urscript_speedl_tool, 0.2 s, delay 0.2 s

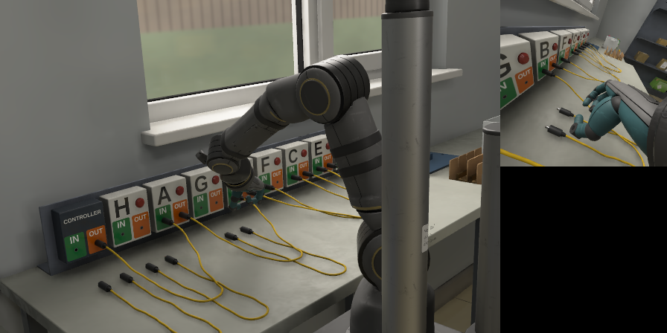R -38 409 1195, -27 89 36, 79 -1 61, 11, tips 14 23 91, 14 56 91, 6 37 62. Base. Camera 487, -2 25 97, 100 6 0

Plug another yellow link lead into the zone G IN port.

speedl(in_tool([0.000, 0.005, 0.001, 0.00, 0.00, 0.00]), a=5)
rq_move(219)
set_thumb([0.000, 0.000, 0.000])
set_index([0.000, 0.000, 0.000])
set_middle([0.000, 0.000, 0.000])
set_base([0.000, -0.006, 0.00])
